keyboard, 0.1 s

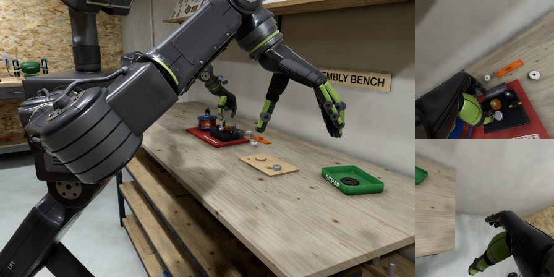R 147 142 564, 0 100 0, 99 0 -13, 96, tips 15 -12 123, 21 106 124, 4 106 125, -13 107 122, -28 104 102. L 82 323 1489, 0 100 0, -81 0 -59, 28, tips 15 -17 124, 15 -77 126, 7 -44 74, -10 -40 66, -21 -39 59. Base. Camera 435, 0 27 96, 100 1 0

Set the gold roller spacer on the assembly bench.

L> f4 x2 thumb 0 -3 0 index 0 4 0
